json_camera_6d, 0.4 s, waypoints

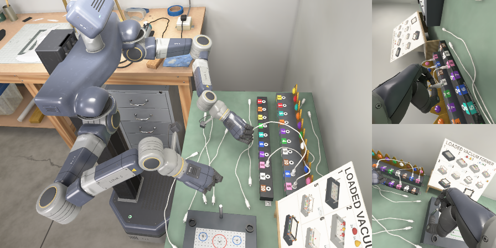R 59 174 875, 19 44 88, 94 17 -29, 17, tips 17 25 106, 17 70 108, 7 43 74, -10 40 66, -21 39 60. L 271 48 1143, 86 25 44, -16 -70 69, 1, tips 17 -34 106, 19 -56 108, 6 -45 63, -10 -43 56, -22 -42 51. Base. Camera 1032, -11 -66 -74
{"right": {"position": [0.059, 0.174, 0.875], "rotation": [0.272, -0.882, 0.385, 0.944, 0.166, -0.286], "gripper": 0.017, "thumb": [0.017, 0.025, 0.106], "index": [0.017, 0.070, 0.108], "middle": [0.007, 0.043, 0.074], "ring": [-0.010, 0.040, 0.066], "little": [-0.021, 0.039, 0.060]}, "left": {"position": [0.271, 0.048, 1.143], "rotation": [-0.483, 0.666, 0.568, -0.156, -0.704, 0.693], "gripper": 0.001, "thumb": [0.017, -0.034, 0.106], "index": [0.019, -0.056, 0.108], "middle": [0.006, -0.045, 0.063], "ring": [-0.010, -0.043, 0.056], "little": [-0.022, -0.042, 0.051]}, "base": [0.000, 0.000, 0.000]}

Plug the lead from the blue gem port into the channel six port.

{"right": {"position": [0.060, 0.174, 0.875], "rotation": [0.272, -0.882, 0.385, 0.944, 0.166, -0.286], "gripper": 0.017, "thumb": [0.017, 0.024, 0.107], "index": [0.017, 0.070, 0.107], "middle": [0.007, 0.044, 0.073], "ring": [-0.010, 0.040, 0.066], "little": [-0.021, 0.039, 0.060]}, "left": {"position": [0.343, 0.054, 1.173], "rotation": [-0.356, 0.684, 0.637, -0.060, -0.697, 0.714], "gripper": 0.000, "thumb": [0.018, -0.039, 0.104], "index": [0.020, -0.049, 0.104], "middle": [0.006, -0.045, 0.063], "ring": [-0.010, -0.043, 0.056], "little": [-0.021, -0.042, 0.051]}, "base": [0.000, 0.000, 0.000]}
